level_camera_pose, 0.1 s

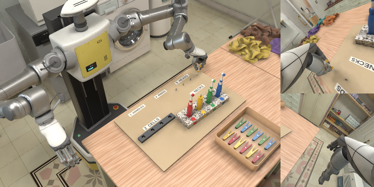R -321 826 491, 0 100 0, 57 0 -82, 104, tips 9 -10 133, 25 112 135, 7 113 135, -11 113 131. L 281 1001 1116, 0 100 0, -98 0 -20, 0, tips 17 -41 134, 17 -62 135, 7 -48 76, -11 -44 68. Base. Camera 1076, -4 73 68, 100 6 0
R420707373500600500557500418104t500500500i500500500m500500500r500500500 L570750529500600500402500480000t500500500i500500500m500500500r500500500 B500500500

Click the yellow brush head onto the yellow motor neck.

L569743522500600500401500483000t503473489i505527487m500500498r500500498
